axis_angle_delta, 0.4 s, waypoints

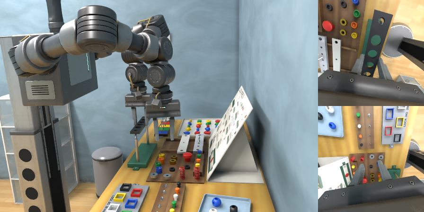R 522 -251 171, 0 0 -100, -98 -18 0, 38. L 383 -13 150, 1 0 -100, -100 0 -1, 38. Base. Camera 687 -1191 502, -18 96 -23, 98 17 -6

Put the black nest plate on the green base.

left position: 0.0 0.0 -7.1; gripper: 0.0
base: 0.0 0.0 0.0
